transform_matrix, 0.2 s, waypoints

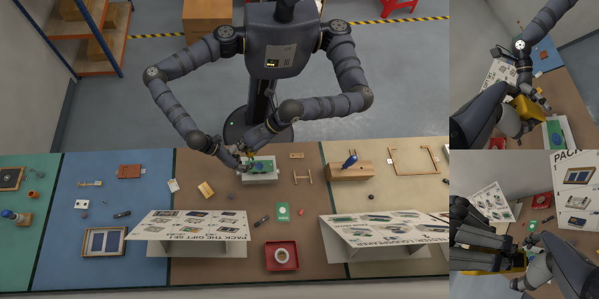R 520 -157 1033, -42 82 -38, 87 23 -45, 76, tips 15 2 125, 24 92 125, 6 92 125, -10 40 66, -22 38 59. L 517 -151 1102, -4 -2 -100, -34 94 -1, 36, tips 15 -20 124, 24 -70 125, 7 -71 125, -10 -43 56, -22 -42 51. Base. Camera 934 -242 1961, -43 -1 -91, 4 100 -3
right matrix: 0.280 0.866 -0.415 0.520 0.517 0.229 0.825 -0.157 0.809 -0.445 -0.384 1.033; gripper: 0.076; thumb: 0.015 0.002 0.125; index: 0.024 0.092 0.125; middle: 0.006 0.092 0.125; ring: -0.010 0.040 0.066; little: -0.022 0.038 0.059
left matrix: -0.938 -0.345 -0.037 0.517 -0.344 0.939 -0.021 -0.151 0.042 -0.007 -0.999 1.102; gripper: 0.036; thumb: 0.015 -0.020 0.124; index: 0.024 -0.070 0.125; middle: 0.007 -0.071 0.125; ring: -0.010 -0.043 0.056; little: -0.022 -0.042 0.051
base: 0.000 0.000 0.000

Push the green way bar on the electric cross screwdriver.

right matrix: 0.279 0.866 -0.414 0.519 0.516 0.228 0.826 -0.157 0.809 -0.444 -0.384 1.033; thumb: 0.015 0.001 0.125; little: -0.021 0.038 0.059
left matrix: -0.938 -0.345 -0.037 0.516 -0.344 0.939 -0.021 -0.151 0.042 -0.007 -0.999 1.103; gripper: 0.021; thumb: 0.018 -0.056 0.112; index: 0.022 -0.053 0.120; middle: 0.006 -0.052 0.117; ring: -0.010 -0.043 0.055
